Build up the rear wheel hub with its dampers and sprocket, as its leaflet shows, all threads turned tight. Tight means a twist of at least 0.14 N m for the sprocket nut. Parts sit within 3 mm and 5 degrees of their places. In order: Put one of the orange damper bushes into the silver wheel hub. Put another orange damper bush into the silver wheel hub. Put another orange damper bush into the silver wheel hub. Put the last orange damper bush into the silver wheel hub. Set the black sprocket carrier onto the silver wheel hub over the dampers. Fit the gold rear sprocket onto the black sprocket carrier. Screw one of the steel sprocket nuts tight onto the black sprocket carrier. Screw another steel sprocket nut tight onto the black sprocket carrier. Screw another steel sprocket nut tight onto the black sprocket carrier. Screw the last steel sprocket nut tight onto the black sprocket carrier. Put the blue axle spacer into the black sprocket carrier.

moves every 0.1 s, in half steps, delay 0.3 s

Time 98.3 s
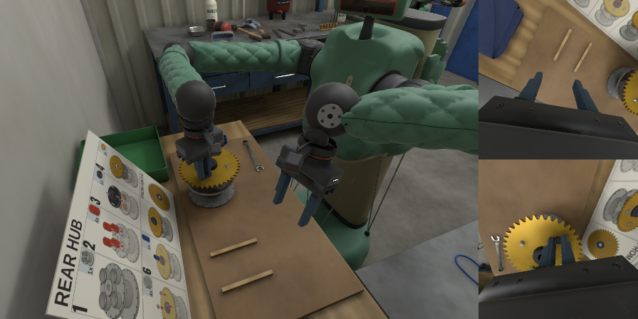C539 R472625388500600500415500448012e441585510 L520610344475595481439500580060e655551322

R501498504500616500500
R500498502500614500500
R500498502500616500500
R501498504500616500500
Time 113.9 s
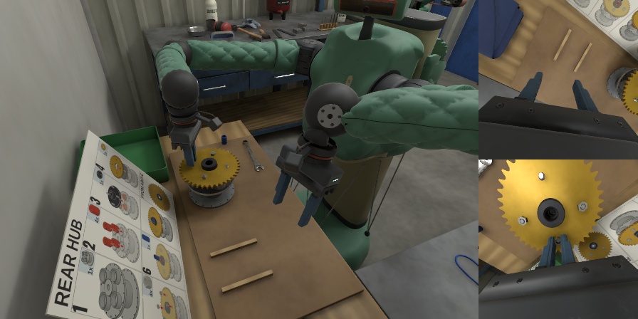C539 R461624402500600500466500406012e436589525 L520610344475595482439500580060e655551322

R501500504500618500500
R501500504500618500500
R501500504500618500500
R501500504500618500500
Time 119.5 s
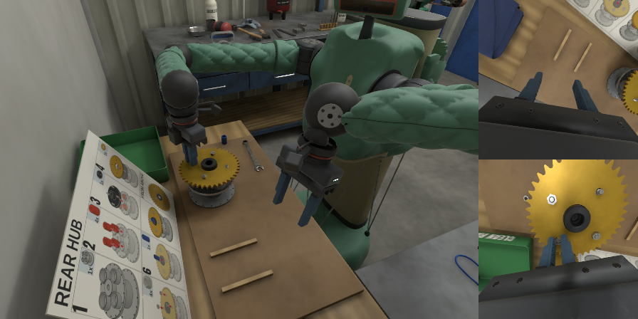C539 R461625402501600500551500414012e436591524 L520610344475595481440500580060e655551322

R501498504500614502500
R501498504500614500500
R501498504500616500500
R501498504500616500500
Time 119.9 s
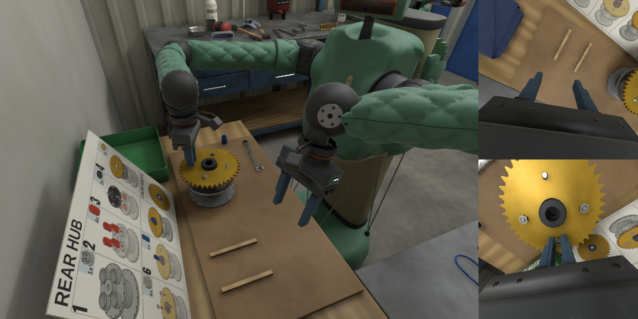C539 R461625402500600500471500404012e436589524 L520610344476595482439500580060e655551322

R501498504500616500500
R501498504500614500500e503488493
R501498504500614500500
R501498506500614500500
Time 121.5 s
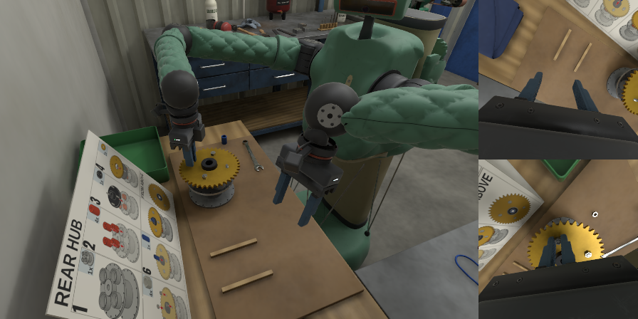C539 R461625402500600500541500591012e438575526 L520610344475595481440500580060e655551322

R502498502500528500500
hold
hold
hold
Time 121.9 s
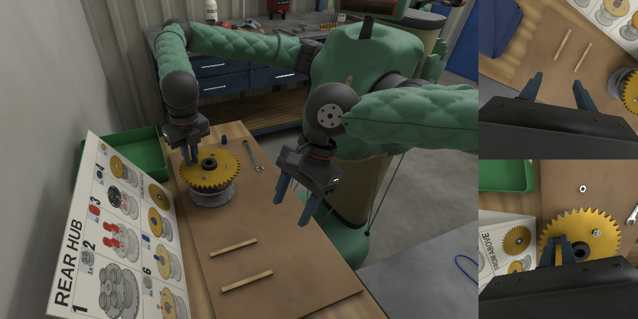C539 R461625402500600500583500555012e439572526 L520610344475595481439500580060e655551322

hold
R501496504500454500500
R501496504500408500500
R501498504500386500500e496528489
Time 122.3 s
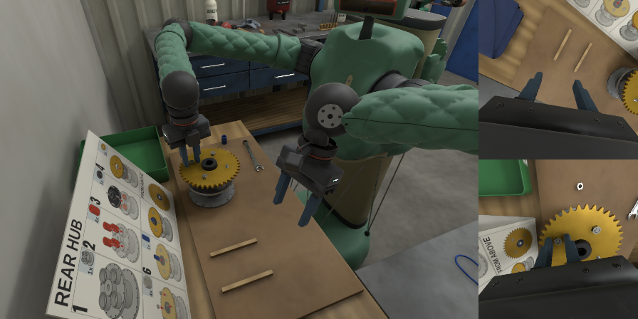C539 R461625402500600500584500554023e439572526 L520610344475595482439500580060e655551322

R500498502500384500500
R500498502500382500500
R500498502500382500500
R501496504500382500500
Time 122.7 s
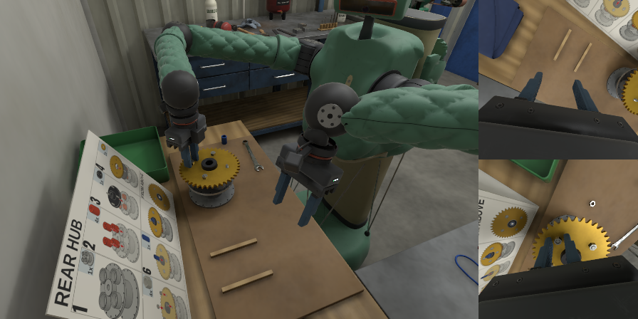C539 R461625402500600500528500596023e438576526 L520610344475595481440500580060e655551322

R503498504500384500500
R502496502500384500500e499518492
R500496502500384500500
R501498504500382500500
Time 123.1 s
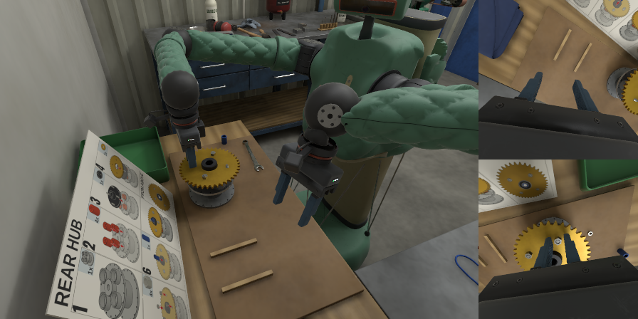C539 R461625402500600500447499585023e437581526 L520610344475595482439500580060e655551322

R501498504500384498500
R500498502500382498500
R500496502500384500500
R503498504498386500500
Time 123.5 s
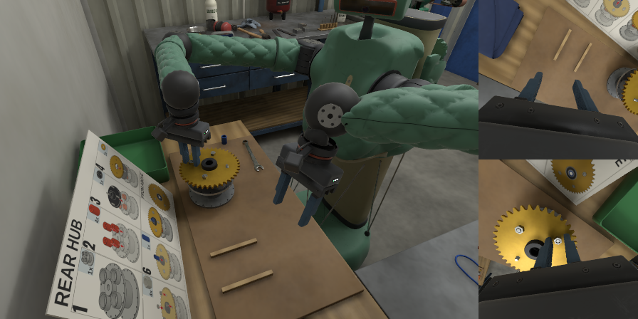C539 R461625402500600500402500518023e437584525 L520610344475595482440500580060e655551322

R503496504498384500500
R500498502500382500500
R500496502500382500500e501512486
R500498502500382500500
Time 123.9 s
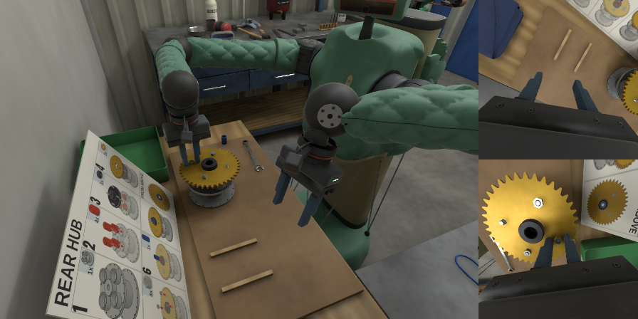C539 R461625402500600500420500440023e436588525 L520610344475595482439500580060e655551322

R501496504500384500500
R503498504500382500500
R500498502500382500500
R500498502500382500500
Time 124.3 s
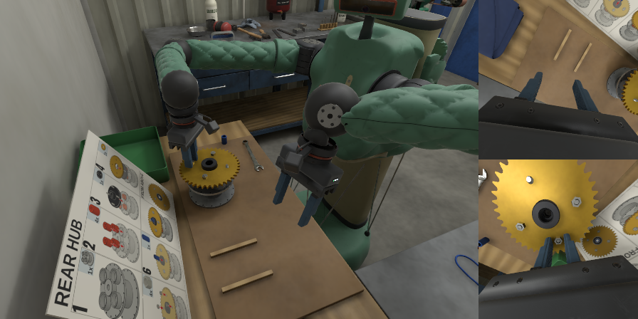C539 R461625402500600500490500400023e436590524 L520610344475595482439500580060e655551322

R500496502500384500500
R503496504500386500477
R503498504500420500500
R503498504500464500500
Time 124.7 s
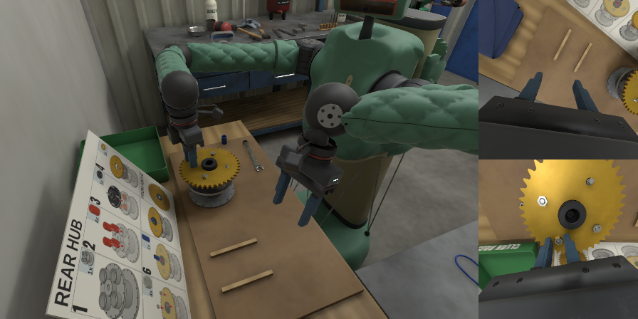C539 R461625402500600500567500426023e436593524 L520610344475595482440500580060e655551322

hold
R500498502500504500500
R500498502500538500500
R500498502500580500500e503492491
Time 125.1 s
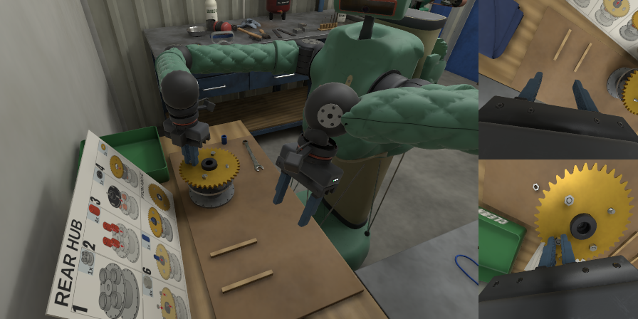C539 R461625402500600500589500455012e436594523 L520610344475595482440500580060e655551322

R500498502500608500500
R501498504500614500500
R501498504500616502500
R501498504500614502500
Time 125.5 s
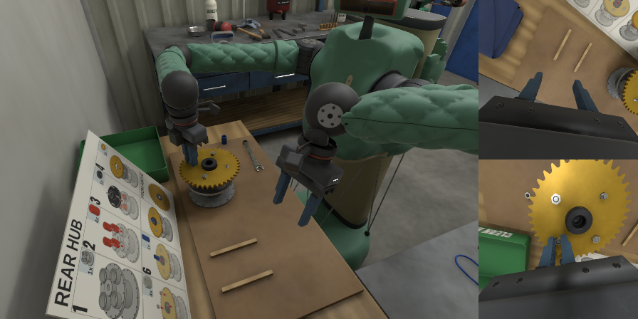C539 R461625402501600500559500419012e436592524 L520610344475595481440500580060e655551322

R501498504500616500500
R501498504500616500500
R501498504500614500500
R501498504500614500500e503486493
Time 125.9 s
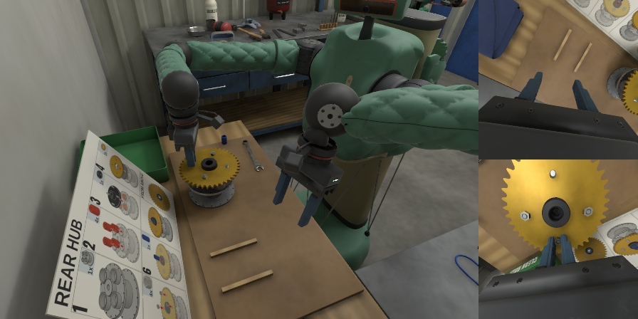C539 R461625402500600500481500402012e436590524 L520610344475595482439500580060e655551322

R501498504500616500500
R501498504500614500500
R501498504500616500500
R501498504500614500500
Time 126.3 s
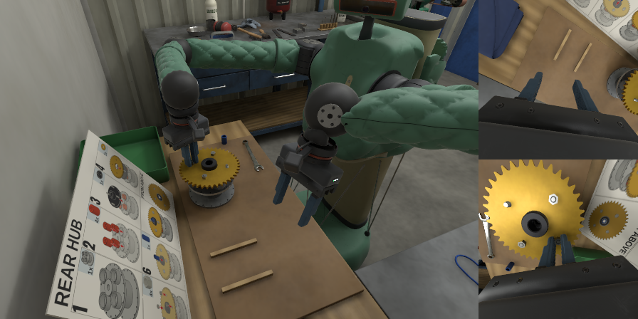C539 R461625402500600500416500446012e436587525 L520610344475595481439500580060e655551322

R501498504500614500500
R501498506500614500500
R501498506500614500500
R503498504500616500500e504482491
